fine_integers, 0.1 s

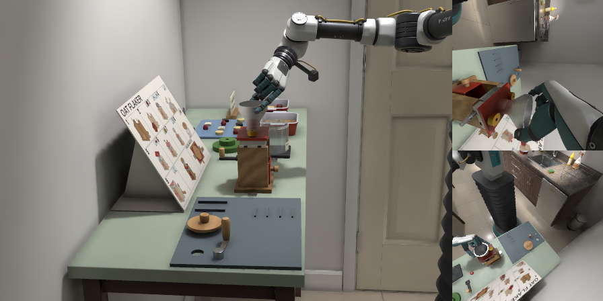R 479 -507 226, 73 2 -68, 0 100 2, 55, tips 14 2 124, 16 99 126, 6 45 63, -10 43 56, -22 41 51. Base. Camera 728 986 609, -10 -94 -32, -99 12 -4
47944,-50660,22598,63,23232,280,5468,1372,228,12446,1554,9862,12597,625,4529,6265,-1000,4306,5629,-2170,4129,5100,0,0,0

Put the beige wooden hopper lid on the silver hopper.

47937,-50632,22629,53,23244,266,6160,1468,-485,12444,1504,9910,12597,625,4316,6991,-999,4043,6045,-2123,3919,5459,1,1,-1
